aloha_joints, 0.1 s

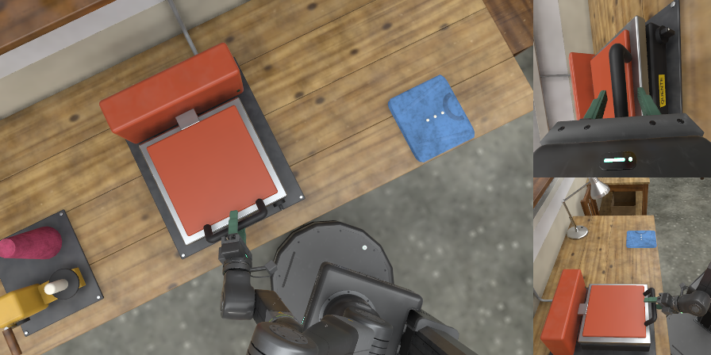R joints 1 37 130 -103 53 61, 439 -165 163, 30 -78 -55, -41 42 -81, 55. Torso joints 531. Camera 364 -219 1281, 4 -7 -100, -95 -32 -1
[0.020, 0.645, 2.273, -1.804, 0.919, 1.071, 0.50, 0.531]

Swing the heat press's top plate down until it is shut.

[0.006, 0.632, 2.278, -1.784, 0.921, 1.061, 0.50, 0.531]
